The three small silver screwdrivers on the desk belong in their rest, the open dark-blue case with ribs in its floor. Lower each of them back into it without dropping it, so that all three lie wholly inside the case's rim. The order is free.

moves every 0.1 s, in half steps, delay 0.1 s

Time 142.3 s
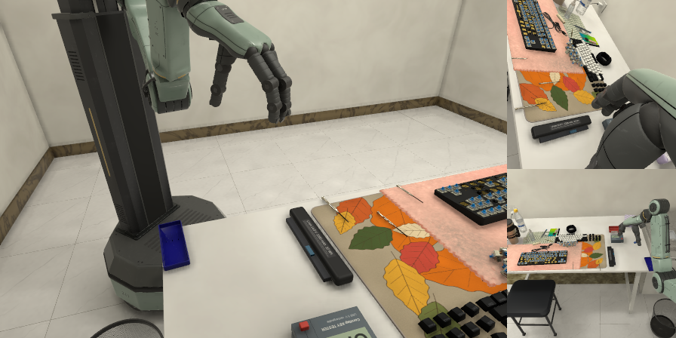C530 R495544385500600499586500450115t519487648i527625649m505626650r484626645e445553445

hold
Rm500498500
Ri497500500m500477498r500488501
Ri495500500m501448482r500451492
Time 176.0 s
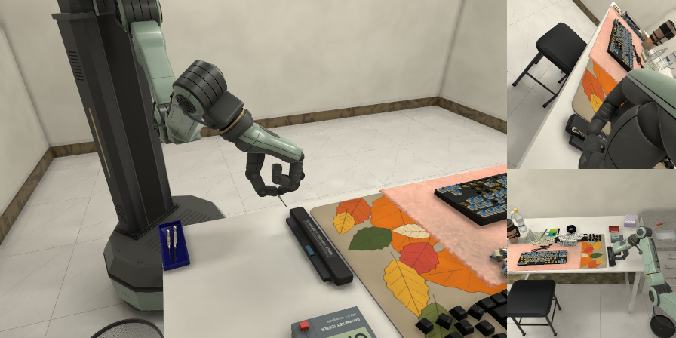C530 R506592382506599485598497519000t522547629i525564631m508554576r486551567e445576449

R399500472501496503500
R399502472501496503500
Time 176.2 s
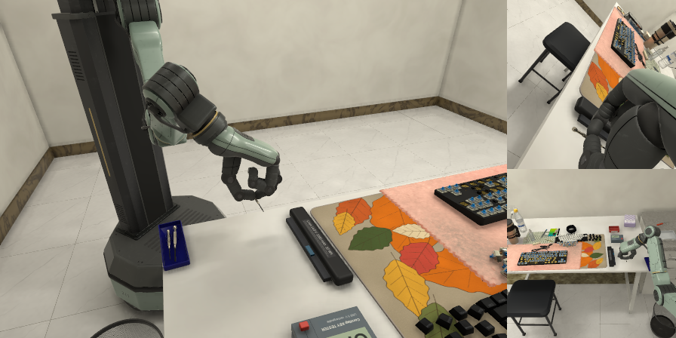C530 R494591379505599485598498521000t522547629i525564631m508554576r486551567e439576447

R399502472501494503500
R401500473499494502500
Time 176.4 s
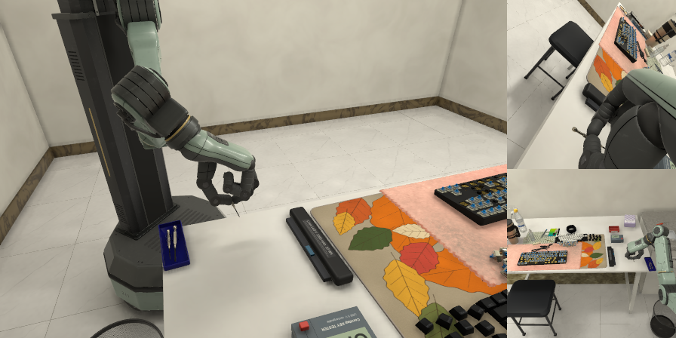C530 R483592375505599485597498522000t522547629i525564631m508554576r486551567e433576445

R407504474499494502500
R415506476
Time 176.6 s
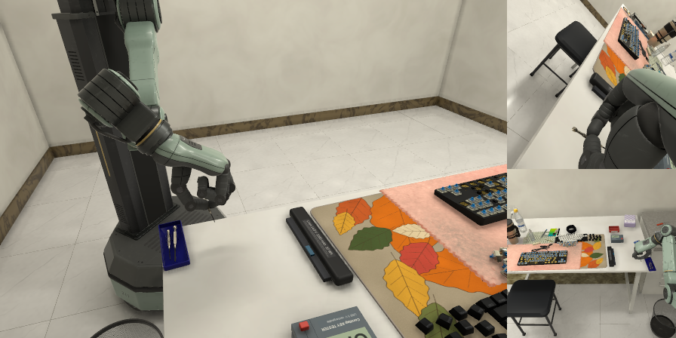C530 R472592372505599485597499525000t522547629i525564631m508554576r486551567e427575443

R425508479498496499500
R437512483496496498500
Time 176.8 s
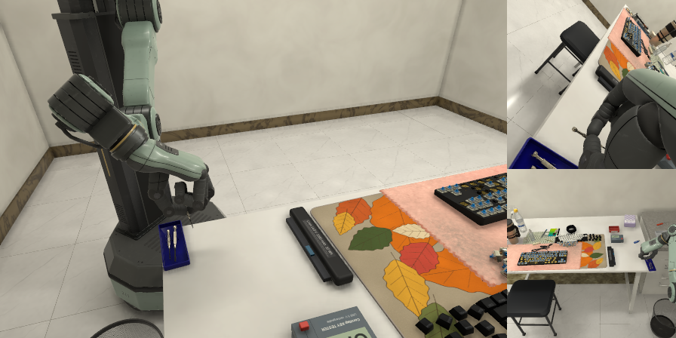C530 R463593370506599485596499526000t522547629i525564631m508554576r486551567e423575442

R450512487496498498500
R462512491498498499500
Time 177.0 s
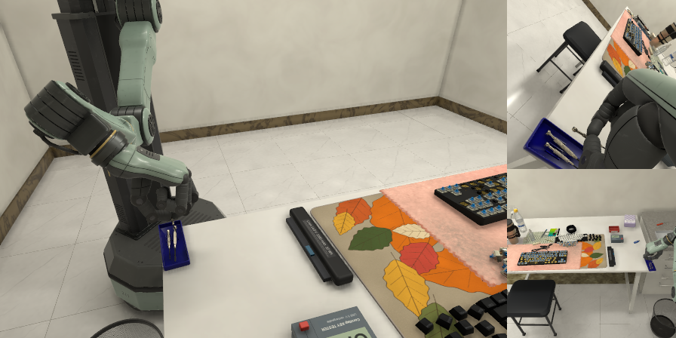C530 R456594368507598484596498528000t522547629i525564631m508554576r486551567e418574441

R478508495
hold
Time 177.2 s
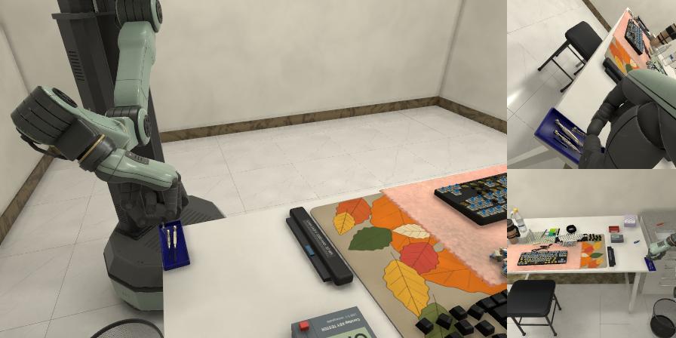C530 R453595367508598483596497528000t522547629i525564631m508554576r486551567e416575441

hold
hold
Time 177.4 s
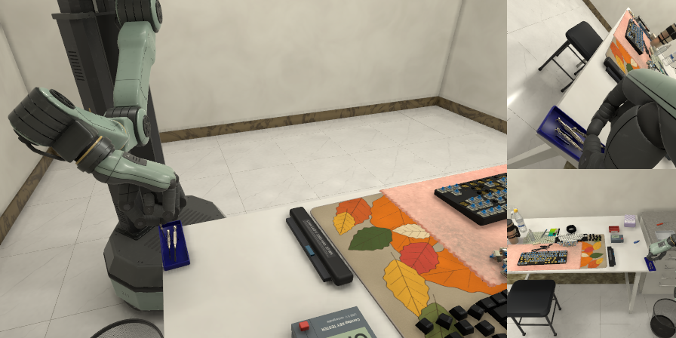C530 R452596367508598483596498528000t522547629i525564631m508554576r486551567e415575441

R503514499501500503500
R501530498503500504500
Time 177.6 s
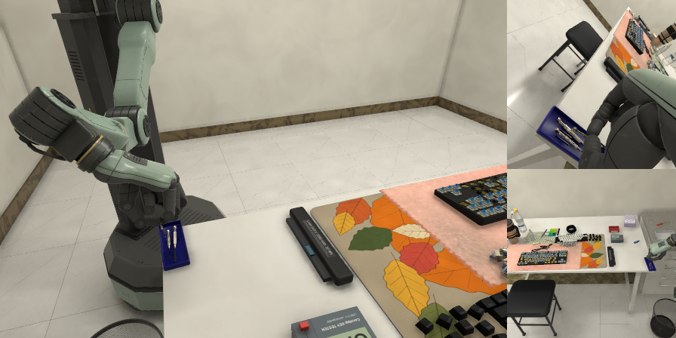C530 R452596367507598483596498528000t522547629i525564631m508554576r486551567e415575441

R500536500503500504500
R502534501501500503500
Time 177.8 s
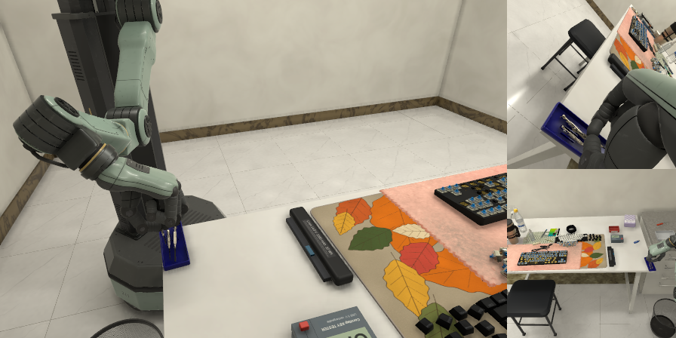C530 R452600367506599484596499528000t522547629i525564631m508554576r486551567e416575441

R502526501501500503500
R500516500
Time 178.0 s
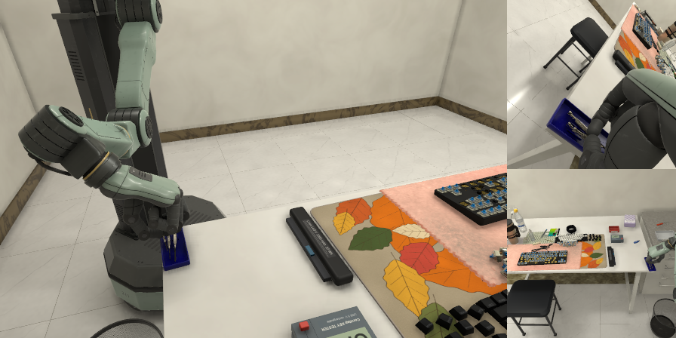C530 R452604367505599485596500528000t522547629i525564631m508554576r486551567e416576442

R500508500
R499506502t501505497i501495497
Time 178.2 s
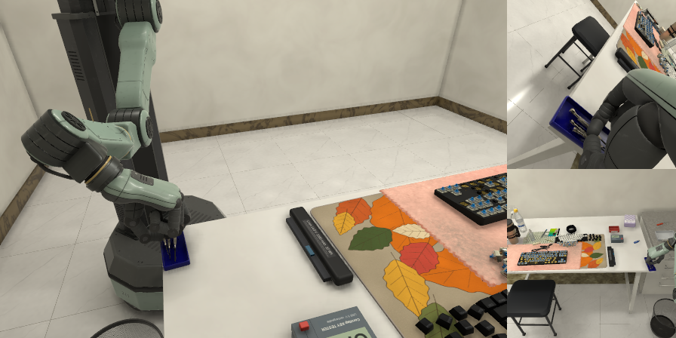C530 R452605367504599485596500528000t522547629i525564631m508554576r486551567e416576442

Rt500502499i500498499
Rt500499500i500501500
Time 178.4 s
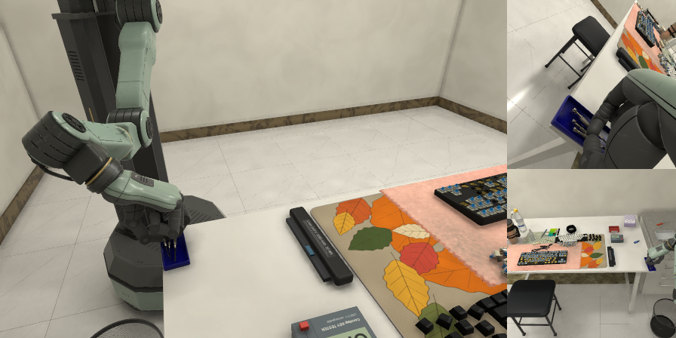C530 R452606367504599485596500528000t522547629i525564631m508554576r486551567e416576442

hold
Rt500498500i500502500
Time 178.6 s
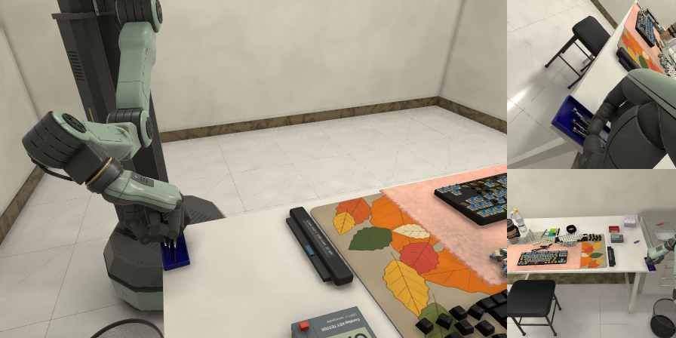C530 R452606367504599485596500528000t522546629i525565631m508554576r486551567e416577442

Rt500496500i499505500m500499505r500498505
Rt500493500i499507500m500499507r500499506
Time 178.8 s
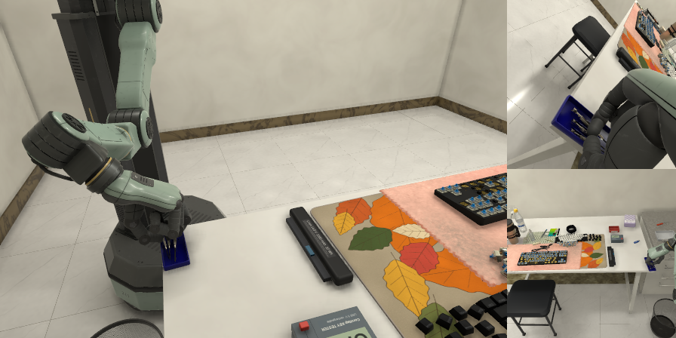C530 R452606367504599485596500528000t522545629i525566631m508554576r486551568e416577442

Rt500495500i499506499m500500507r500499506
Rt500498500m500501505r500499507
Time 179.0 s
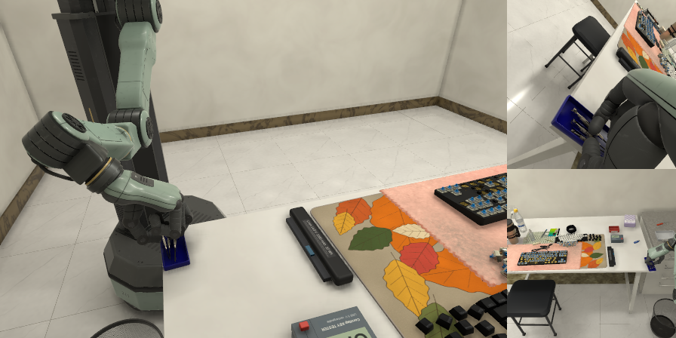C530 R452605367504599485596500528002t522541629i524571631m508553581r487550572e416577442

Rm500500503
Rm500500503r500499504
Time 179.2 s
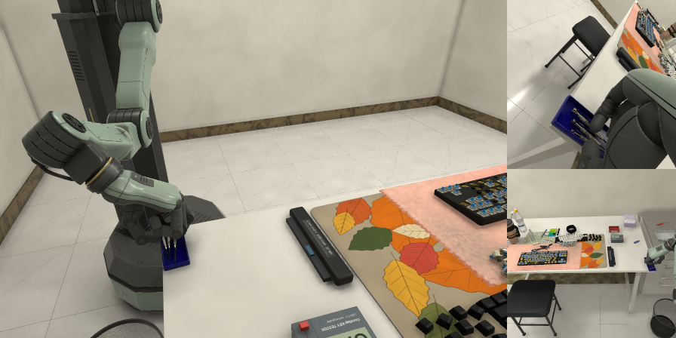C530 R452605367504599485596500528004t522540629i524573631m508554584r487549577e416577442

Rm500500503
Rr500500501
Rm500500502r500500501
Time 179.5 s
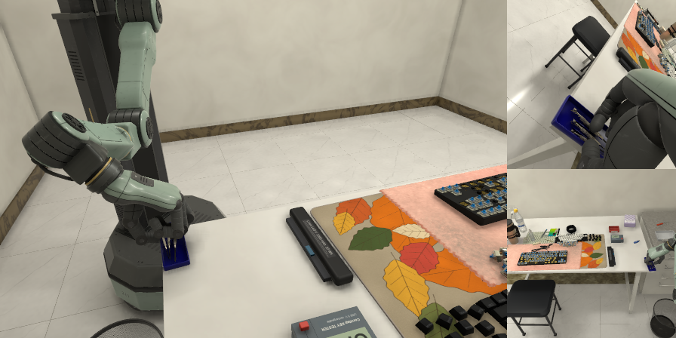C530 R452605367504599485596500528004t522540629i524573631m508554587r487549579e416577442

hold
R500498500m500499501
R500486500m499499501
R500472500t500498500i500502500
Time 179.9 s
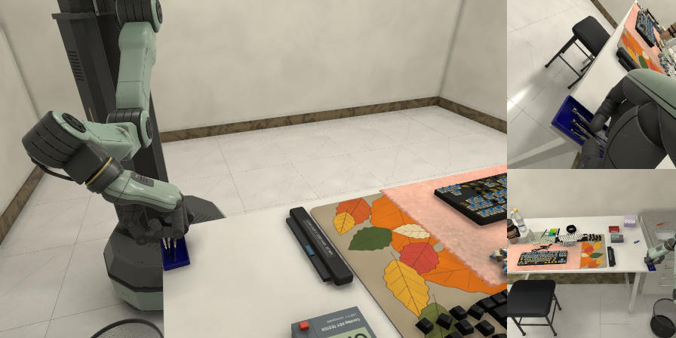C530 R452605367504599485596500528003t522540629i524573631m508553588r487549580e416577442

R500460504497500496500t500495500i499505500m500500501
R498452508495500493500t500491500i499508500
